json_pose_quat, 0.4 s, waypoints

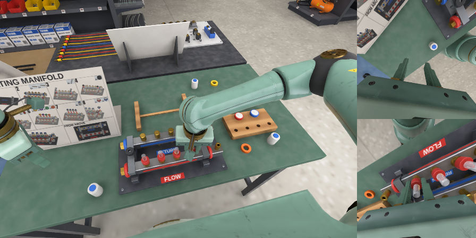R 351 -122 109, 0 0 -100, 24 97 0, 26. L 372 305 221, 0 0 -100, -82 -58 0, 41. Base. Camera 106 -17 631, 59 -14 -79, -23 -97 0
{"right": {"position": [0.351, -0.122, 0.109], "rotation": [0.002, 0.118, 0.993, 0.001], "gripper": 0.026}, "left": {"position": [0.372, 0.305, 0.221], "rotation": [0.000, -0.888, 0.459, 0.001], "gripper": 0.041}, "base": [0.000, 0.000, 0.000]}

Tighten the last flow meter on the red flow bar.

{"right": {"position": [0.350, -0.123, 0.108], "rotation": [0.002, 0.450, 0.893, 0.000], "gripper": 0.000}, "left": {"position": [0.372, 0.304, 0.221]}}
